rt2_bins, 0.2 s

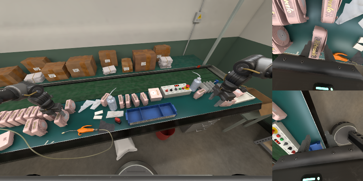R 514 -538 242, 0 0 -100, -100 -4 0, 50. L 483 586 110, -1 0 -100, 19 -98 0, 41. Base. Head 0 46. Camera 131 0 746, 70 0 -72, 0 -100 0

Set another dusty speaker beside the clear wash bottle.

0 128 128 128 128 128 128 139 128 128 115 128 128 128 173 128 128 128 128 128
